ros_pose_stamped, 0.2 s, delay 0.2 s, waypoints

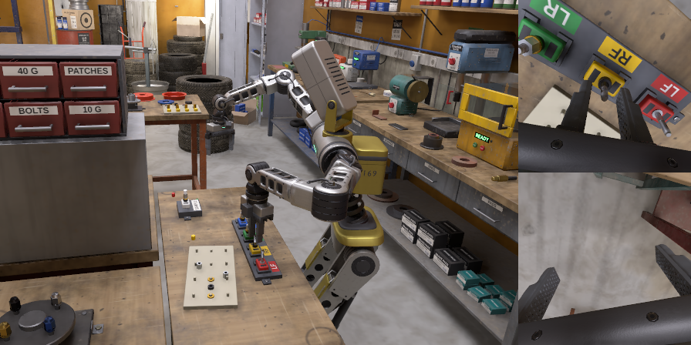R 478 -355 132, 0 0 -100, 75 66 0, 110. L 309 280 71, 0 0 -100, -58 82 0, 30. Base. Camera 307 1503 757, 0 -93 -36, -100 -1 4
right_pose: {position: {x: 0.4782, y: -0.3551, z: 0.1316}, orientation: {x: 0.411, y: 0.912, z: 0.001, w: 0.001}}
right_gripper: {position: 0.1100}
left_pose: {position: {x: 0.3094, y: 0.2804, z: 0.0706}, orientation: {x: -0.303, y: 0.953, z: 0.000, w: 0.002}}
left_gripper: {position: 0.0295}
base: {forward: 0.0000, left: 0.0000, turn_left: 0.000}

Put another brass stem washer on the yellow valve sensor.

right_pose: {position: {x: 0.4779, y: -0.3551, z: 0.1319}, orientation: {x: 0.408, y: 0.913, z: -0.001, w: -0.001}}
left_pose: {position: {x: 0.3252, y: 0.3005, z: 0.1127}, orientation: {x: -0.302, y: 0.953, z: 0.000, w: 0.003}}
